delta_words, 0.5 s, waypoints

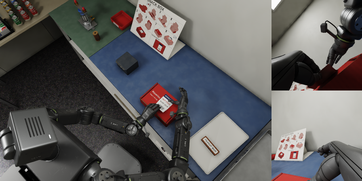R 113 1017 450, -48 44 76, 69 -34 63, 81, tips 13 -11 103, 18 89 104, 4 89 106, -10 90 102, -24 88 86. L 11 1029 372, 65 47 59, -35 88 -32, 0, tips 13 -37 103, 16 -45 105, 3 -46 104, -11 -42 102, -23 -43 91. Base. Camera 1979, -11 90 43, 99 12 0

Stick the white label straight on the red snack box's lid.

R left 5 down 28 away 7 tipaway 0t499501500i500500500m500500500r500500500l500500500 L down 4 tipaway 0 open 1t501489496i501511496m500503499r501502499l500500500 B500500500
